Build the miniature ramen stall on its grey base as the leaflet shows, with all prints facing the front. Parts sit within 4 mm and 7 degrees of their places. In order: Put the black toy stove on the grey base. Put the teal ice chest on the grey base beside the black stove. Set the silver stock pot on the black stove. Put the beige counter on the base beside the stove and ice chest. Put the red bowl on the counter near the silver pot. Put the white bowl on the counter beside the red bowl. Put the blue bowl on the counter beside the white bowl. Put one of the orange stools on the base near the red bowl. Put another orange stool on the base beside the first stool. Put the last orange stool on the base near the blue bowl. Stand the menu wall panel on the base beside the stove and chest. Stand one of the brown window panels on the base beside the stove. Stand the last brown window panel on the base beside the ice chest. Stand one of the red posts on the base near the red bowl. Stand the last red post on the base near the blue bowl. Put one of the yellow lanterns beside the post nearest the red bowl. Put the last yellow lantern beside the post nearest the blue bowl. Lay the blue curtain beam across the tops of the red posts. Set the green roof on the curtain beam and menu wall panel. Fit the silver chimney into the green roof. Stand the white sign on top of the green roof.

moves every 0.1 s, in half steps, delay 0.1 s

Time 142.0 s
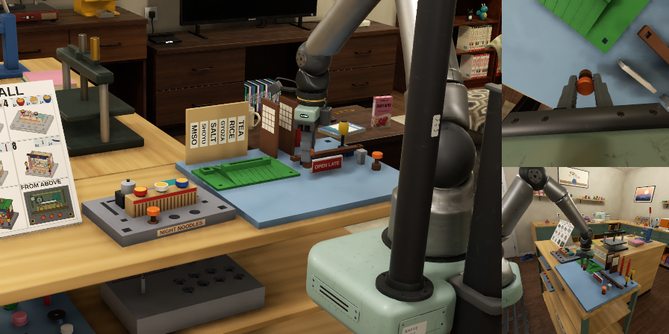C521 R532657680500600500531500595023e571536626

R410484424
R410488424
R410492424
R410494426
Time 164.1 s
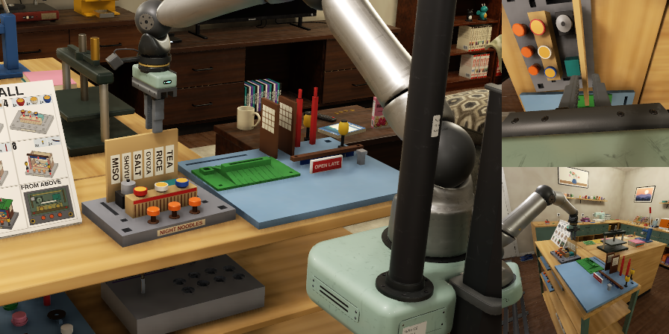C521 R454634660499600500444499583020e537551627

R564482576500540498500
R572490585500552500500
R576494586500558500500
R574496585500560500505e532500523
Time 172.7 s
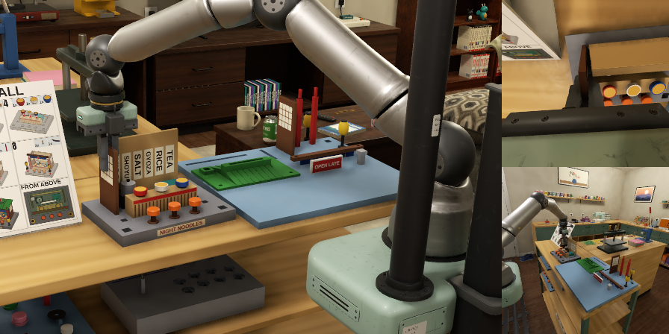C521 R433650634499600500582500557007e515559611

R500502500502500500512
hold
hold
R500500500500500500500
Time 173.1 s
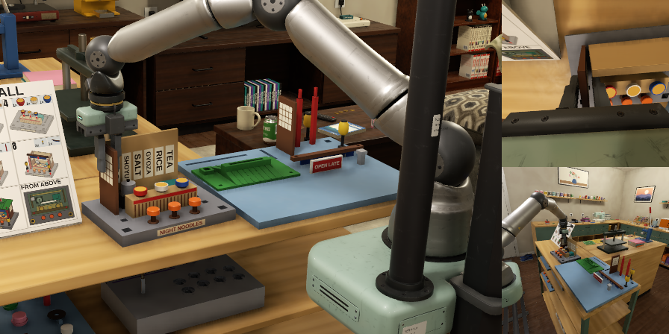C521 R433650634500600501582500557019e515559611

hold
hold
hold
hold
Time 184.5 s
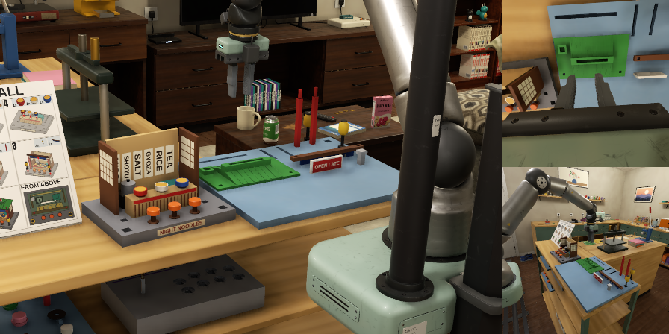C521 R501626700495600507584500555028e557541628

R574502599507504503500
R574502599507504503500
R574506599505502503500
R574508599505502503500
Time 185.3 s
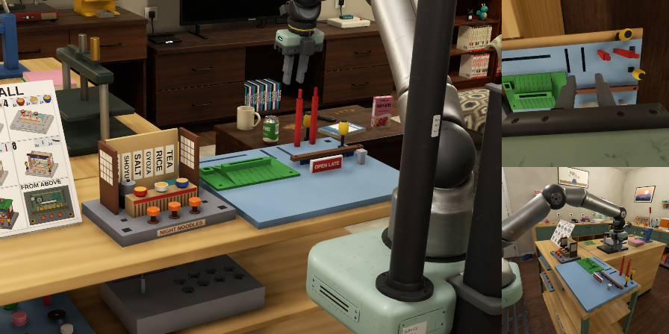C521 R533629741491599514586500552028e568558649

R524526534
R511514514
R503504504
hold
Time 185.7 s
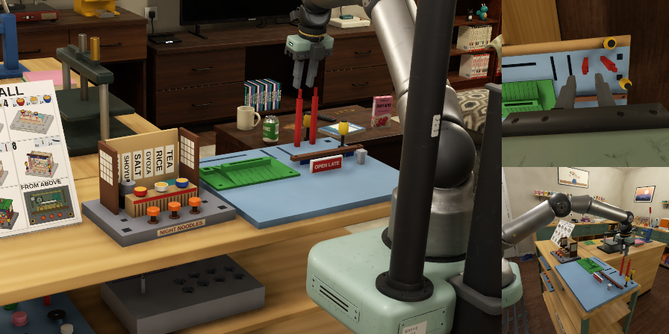C521 R536633746491599514586500552028e569563652

hold
R497520505
R495540507
R495548507500498500500
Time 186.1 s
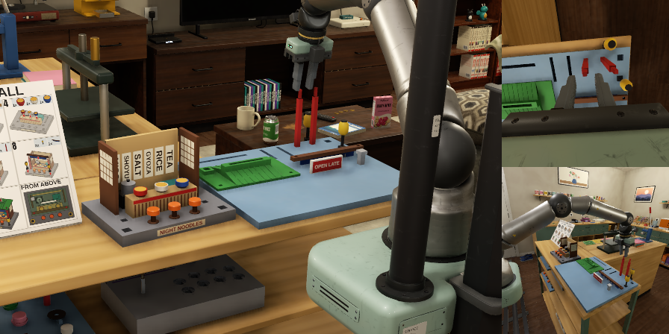C521 R536637747491599514586500551028e568565653

R497544507
R497546507
R495544507
R496530503
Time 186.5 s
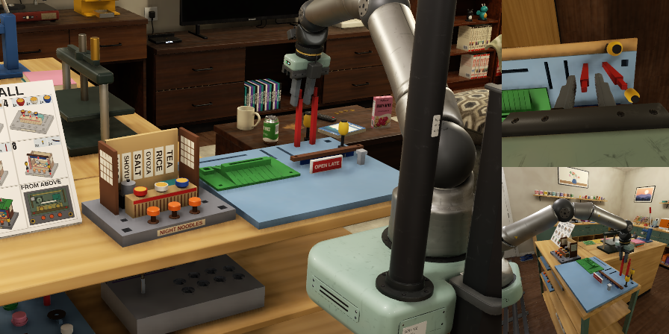C521 R535646748491599514585500552028e568568655

R498514502
hold
hold
R500500500500500500472
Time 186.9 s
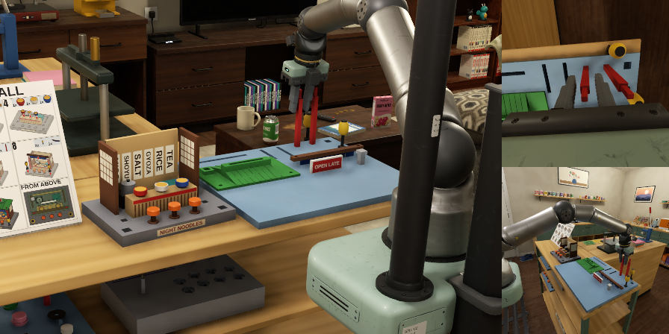C521 R535649748491599514585500552028e567570656

hold
hold
hold
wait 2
R500478498
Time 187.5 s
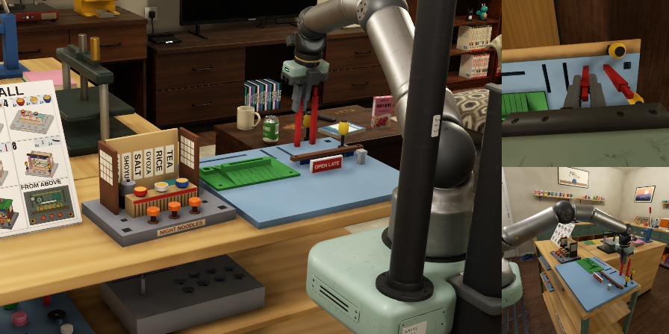C521 R535649748491599514585500552011e567570656

R497456494
R489440471
R480438443
R471444414
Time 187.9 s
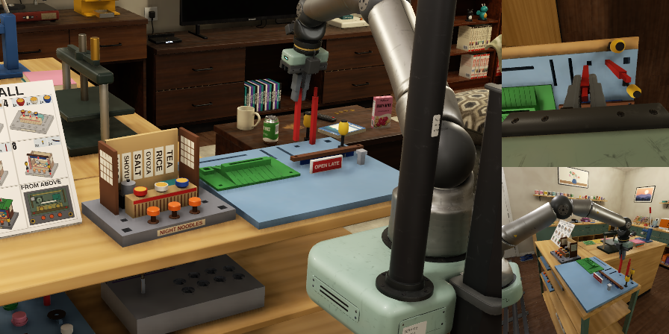C521 R533640744491599515585500552011e568565653

R463456395
R459468383500498500500
R459476379
R459482381
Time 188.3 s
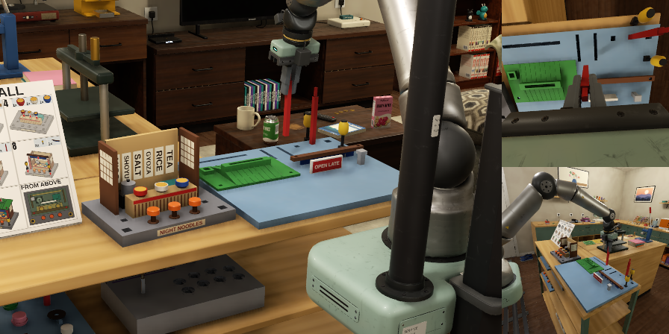C521 R524630717491598516585500553011e567541632

R457486382
R453486382498498500500
R449486383
R444488388498498498500
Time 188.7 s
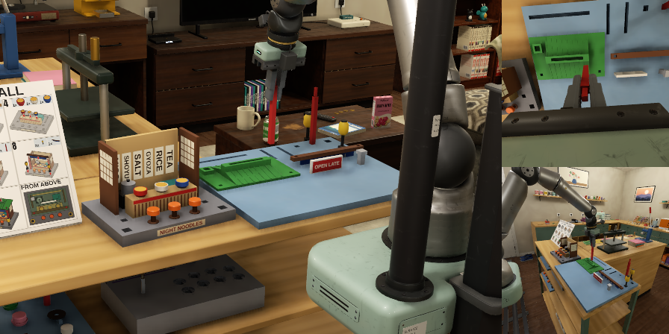C521 R513627691490598515585500553011e566531615

R438486389
R431486394500498500500
R425486397e493488461
R420486402498498500500
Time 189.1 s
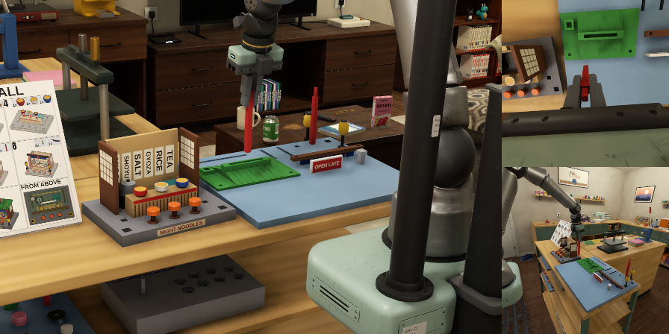C521 R498624668491598515584500554011e564526604

R415486409498498500500
R408486413
R404486415500498500500
R403488422500496500500
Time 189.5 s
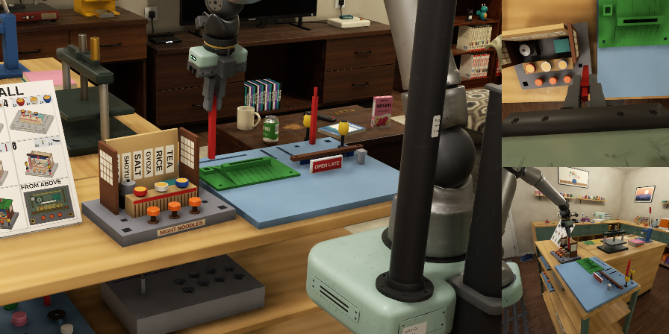C521 R478621648491598515583500555011e557527600

R399490424
R397496425
R399506424
R404526429
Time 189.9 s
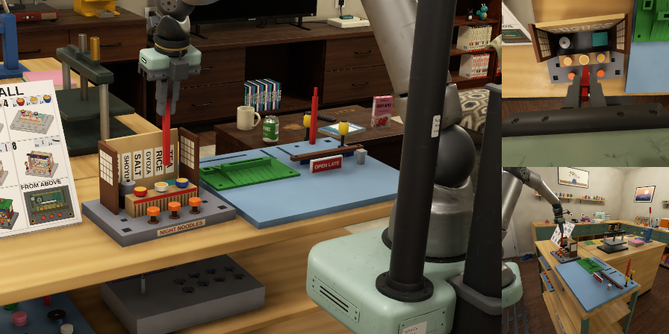C521 R456620631491599514583500556011e544532600

R414546438500498502500
R439568456
R467582473
R488574490
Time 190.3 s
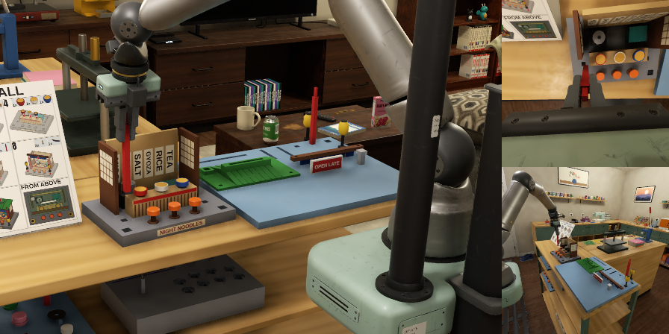C521 R443632621490598515582500557011e533538600

R498554498
R503528504
hold
hold
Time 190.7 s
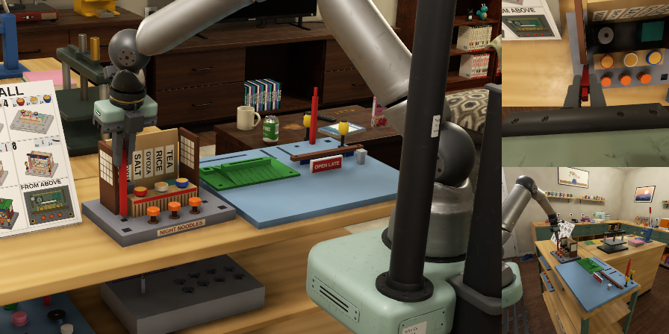C521 R442641621490598514582500557011e528542601

hold
R502508498
R502514498
R500514500
R500510500
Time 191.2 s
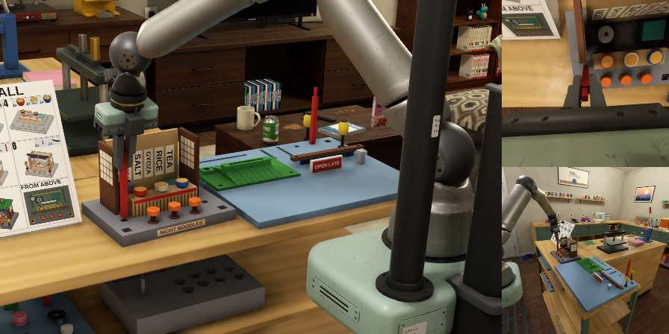C521 R442643621490598514582500557011e527543601

R500508500
R498506502
R498506500
R500504498
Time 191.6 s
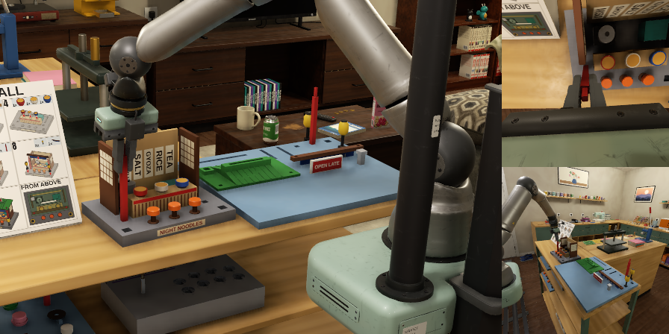C521 R442645621490598514582500557011e527543601

R502504498
R504504499
R502510500
R500516500
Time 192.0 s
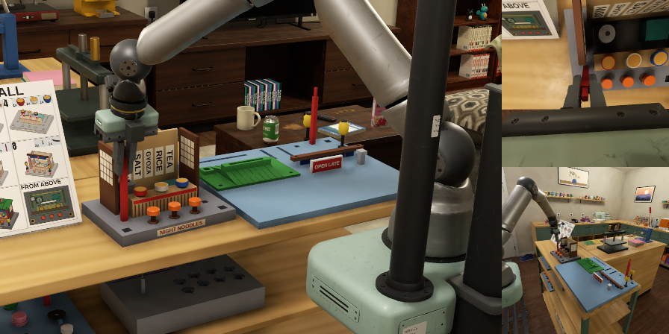C521 R443646621489598515582501557011e527543601

R498514500
hold
hold
R500504500500500500513
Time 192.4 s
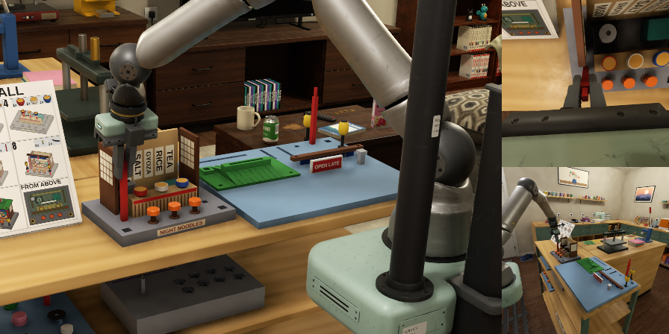C521 R442648621490598515582500557011e526544601

hold
hold
hold
hold
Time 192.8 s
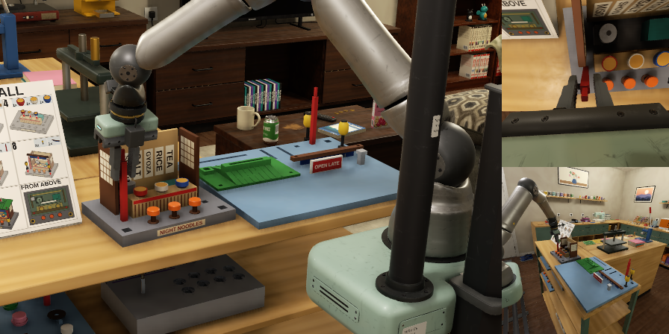C521 R442648621490598515582500557024e526544601

hold
hold
hold
R500480500
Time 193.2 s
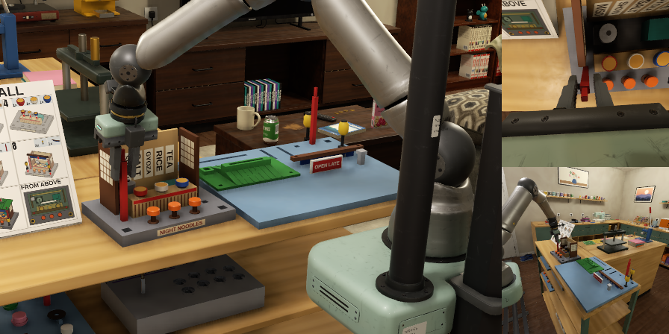C521 R442648621490598515582500557024e526544601

R500460500
R500450500
R500450500
R500450500
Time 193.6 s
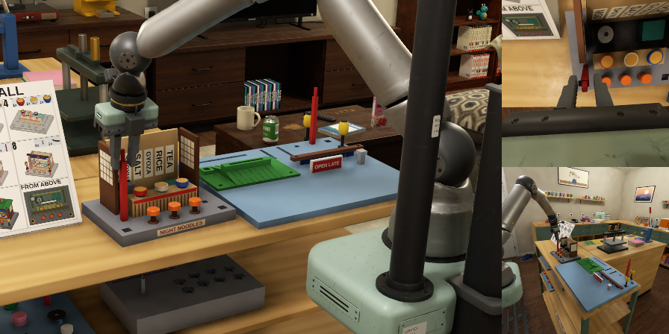C521 R442640621490598515582500557024e529541600

R503448504
R516456522
R534464545
R555476570e545480525
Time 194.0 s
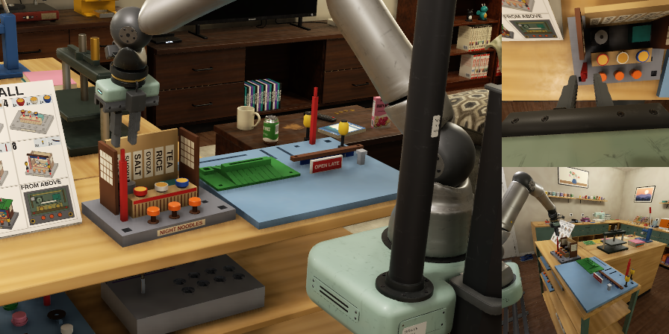C521 R445629624490598515582500557024e535537600

R568484586
R573490593498502498500
R573494593
R573498595500502500500
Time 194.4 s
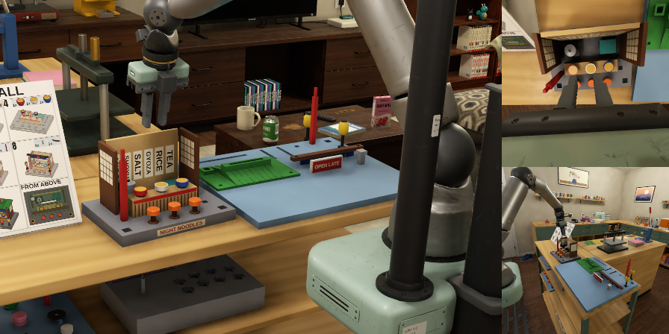C521 R460626642490599514582500557024e545534606

R576500596500502500504
R575500594500502500500
R575502594
R575502594502502500500
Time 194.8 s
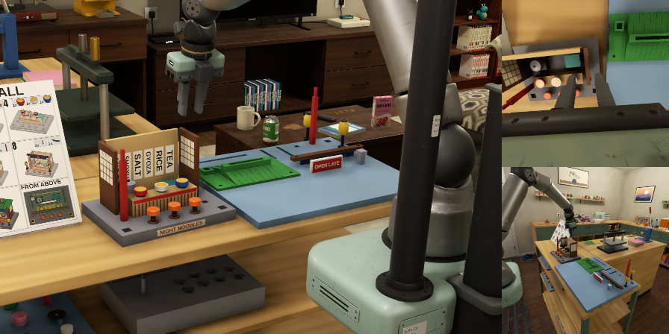C521 R474626661490599514583501556028e552533610

R573500595
R573500595500502500500
R573500595
R575502594500502498500
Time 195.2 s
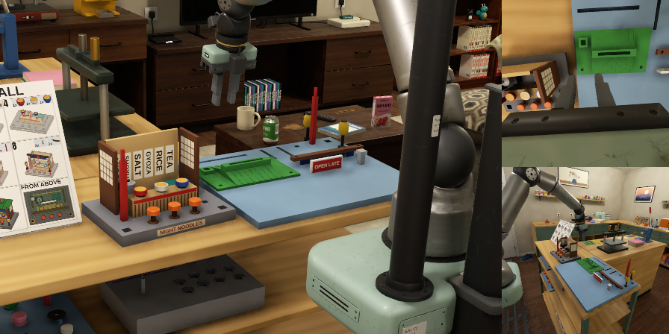C521 R493626684490598514584501555028e559534619

R575502594
R573502595500502500500
R573500595
R573500595502502500500e529530550
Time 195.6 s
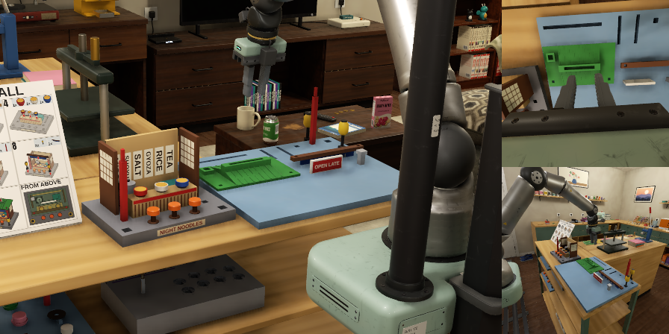C521 R509626705491599514584500553028e564539628

R575502594
R575502594500502500500
R573504593500502500500
R573506595
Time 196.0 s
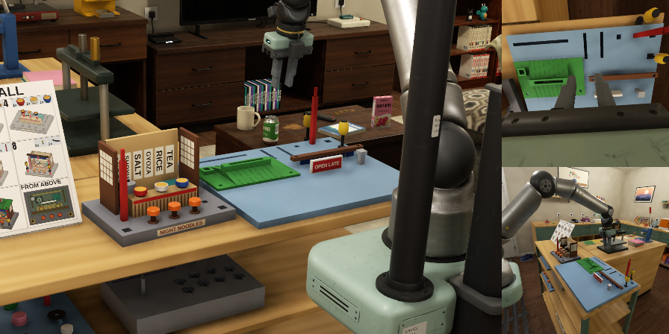C521 R526627726491599514585500552028e570548640

R573508593502502500500
R568514588
R560518577
R544524555
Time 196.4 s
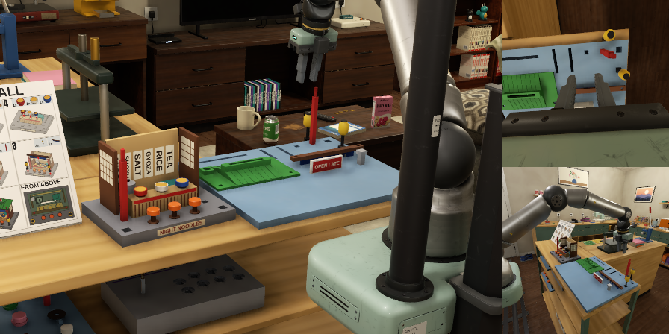C521 R540628744491599515586500552028e573559650

R526526532
R511516514
hold
hold
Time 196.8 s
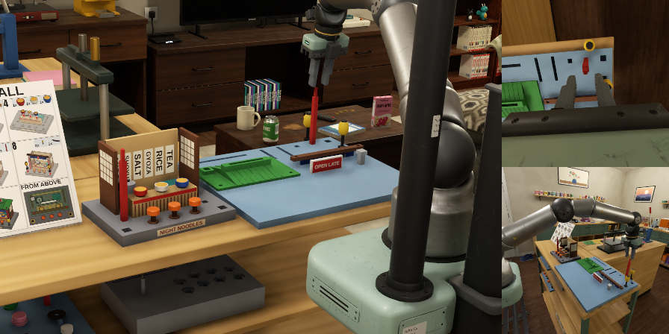C521 R547633752491599515586500552028e574568656

hold
R498520502
R497540505
R495548507
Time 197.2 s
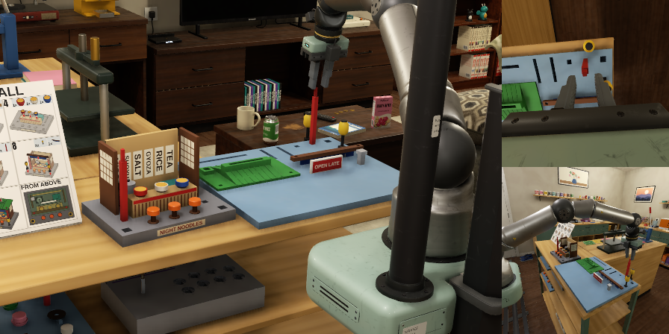C521 R546637753491599515586500552028e574570657

R495544507
R495546507
R497544507
R499530504
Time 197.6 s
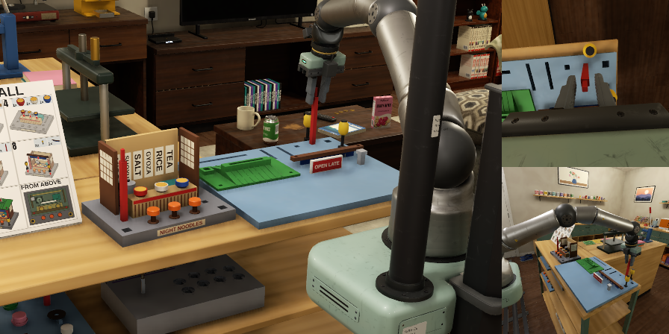C521 R545646754491599515586500552028e573573659

R498514502
hold
hold
R500500500500500500472
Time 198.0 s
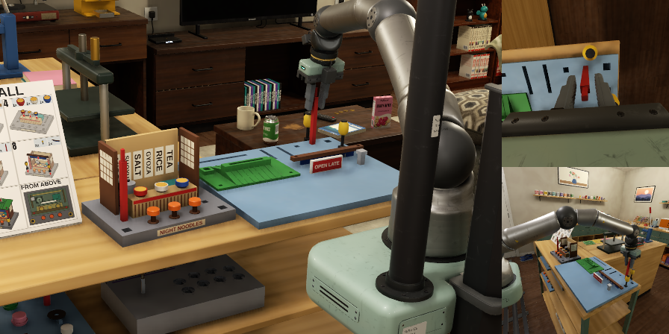C521 R545649754491598515586500552028e573575660

hold
hold
hold
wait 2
R500480500
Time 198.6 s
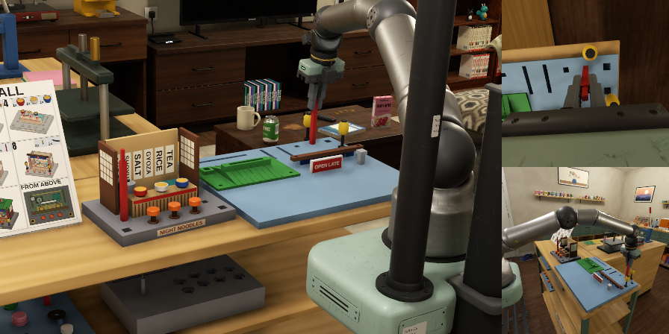C521 R545649754491598515586500552011e573575660

R497460496
R488446478
R476444455
R461450428
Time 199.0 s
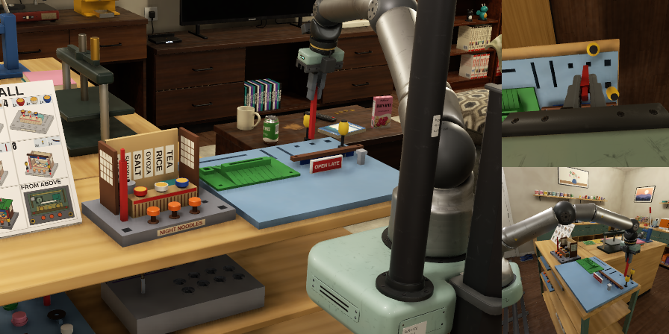C521 R543639750491598515586500552011e573566655

R449462407
R444474398498498500500
R443484396e495430436
R443490394498498500500
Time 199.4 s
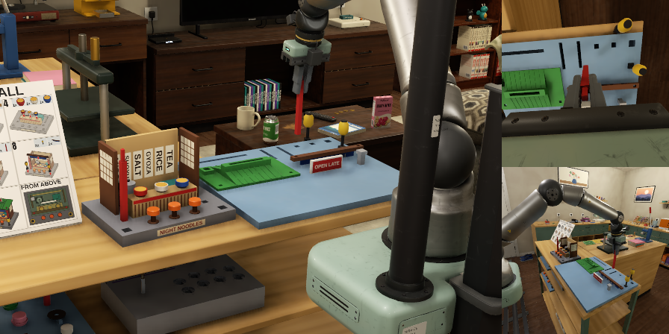C521 R530633728491598515585500552011e571548640

R445492394
R443494394500498500500
R441496395500496500500
R441496395
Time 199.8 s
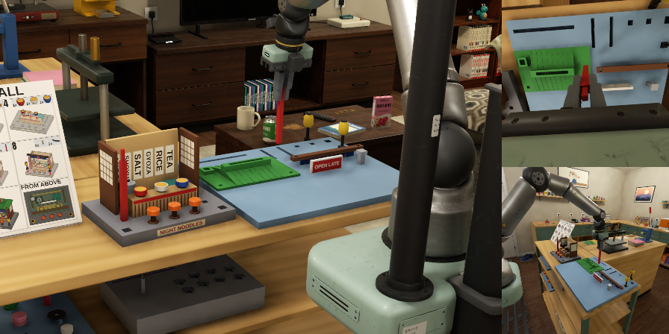C521 R520631708491598515584500553011e569539629

R443496394498498500500
R443496394498498500500
R441496397
R439500397500496500500
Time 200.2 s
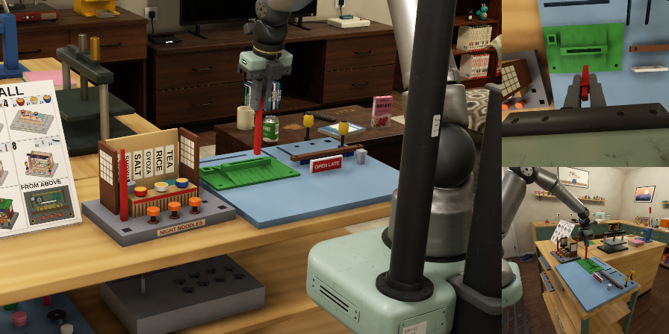C521 R505631682490598515584500555011e564530613

R439506397
R438512399
R436520403
R436528414498498500500
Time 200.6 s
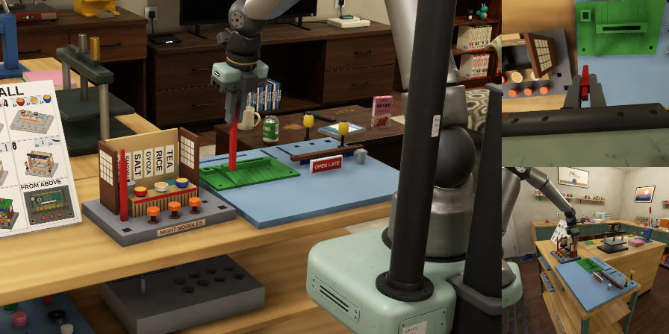C521 R491633659490598515583500556011e559528605

R443534429
R457536453
R473530472
R488518488500500500500
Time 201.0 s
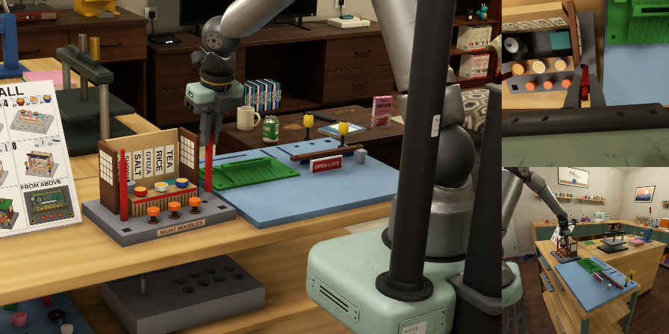C521 R481640648490598514582500557011e553530605

R495506497
hold
hold
R500506502
R500514500
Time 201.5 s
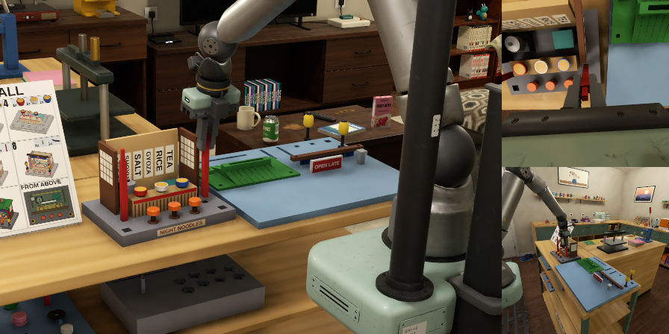C521 R481641647490598514582500557011e552531606

R500516500
R500512500
R500508502
hold
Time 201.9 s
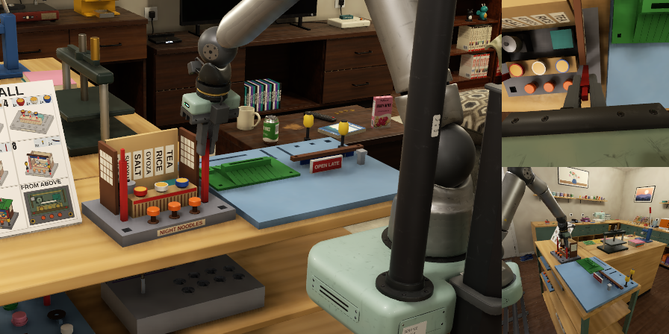C521 R481644648490598514582500557011e551532607

R498504500e501502508
R500504498
R502504500
R502506500
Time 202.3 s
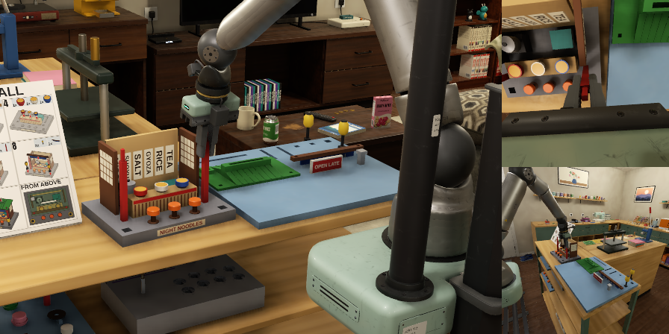C521 R481645647490598514582500557011e551532608

R502512500
R500516500
R500512500
hold
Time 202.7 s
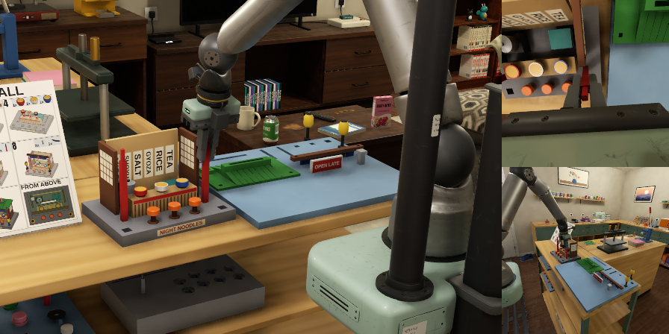C521 R481648647490598514582500557011e550532608

hold
R500502500500500500513
hold
hold
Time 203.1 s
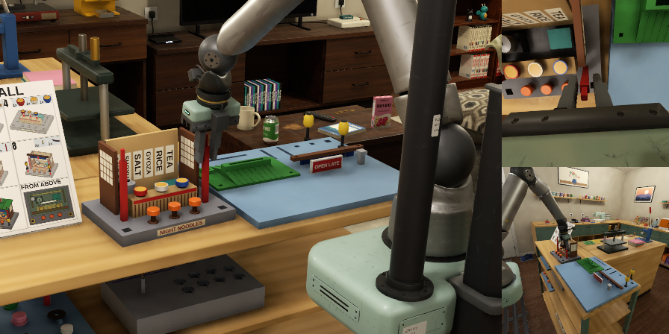C521 R481648647490598514582500557024e550533608

hold
hold
hold
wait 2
R500480500
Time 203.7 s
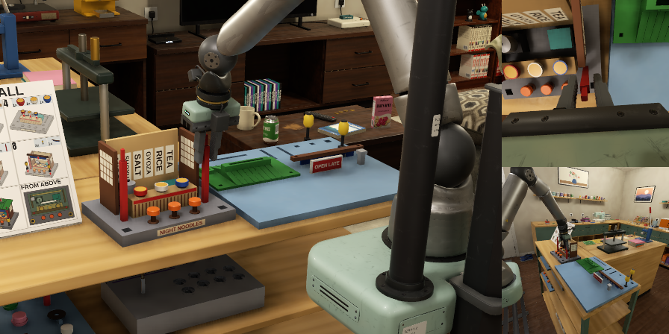C521 R481648647490598514582500557024e550533608

R500460500
R500450500
R498448502
R500446502
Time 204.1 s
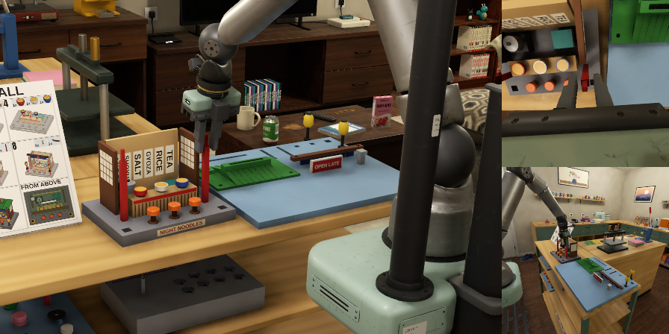C521 R481641647490598515582500557024e553530606

R505448505
R521460527500496498500
R542474552500494498500
R562490574498490498500
